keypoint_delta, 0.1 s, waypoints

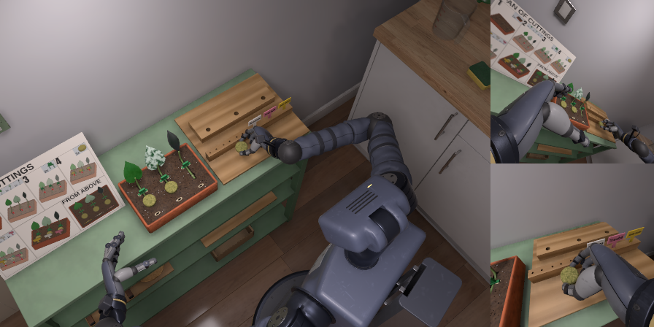R 16 1405 826, -66 75 -1, -1 0 100, 23, tips 14 20 124, 15 71 126, 6 45 63, -10 42 56, -22 41 51. L -265 1226 404, 61 19 77, 79 -6 -61, 96, tips 15 12 123, 21 -106 124, 4 -106 125, -13 -107 122, -28 -104 102. Base. Camera 1480, 2 88 47, 100 -2 0

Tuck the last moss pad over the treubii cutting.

R430493462499501516499501485t502512498i501489497m500499500r500499501l501500501 L500500500 B500500500
